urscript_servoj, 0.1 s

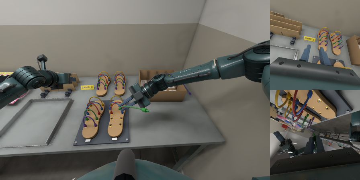R joints 101 26 -129 92 6 40 33, 430 31 162, -23 85 -46, -70 -48 -53, 11. L joints 49 60 -46 109 43 -59 -137, 591 306 216, 80 -7 -60, -5 -100 5, 31. Torso joints 444. Base. Camera 113 -6 540, 75 -5 -66, -7 -100 0
servoj([1.7642, 0.4587, -2.2478, 1.6071, 0.1124, 0.6934, 0.5774]) # right
rq_move(229) # right
servoj([0.8582, 1.0533, -0.8011, 1.8972, 0.7428, -1.0267, -2.3850]) # left
rq_move(184) # left
set_torso([0.444])
set_base([0.000, 0.000, 0.0000])

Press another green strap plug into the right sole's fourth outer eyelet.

servoj([1.7895, 0.4965, -2.2799, 1.7520, 0.2284, 0.4195, 0.7565]) # right
rq_move(255) # right
servoj([0.8582, 1.0533, -0.8010, 1.8978, 0.7423, -1.0275, -2.3846]) # left
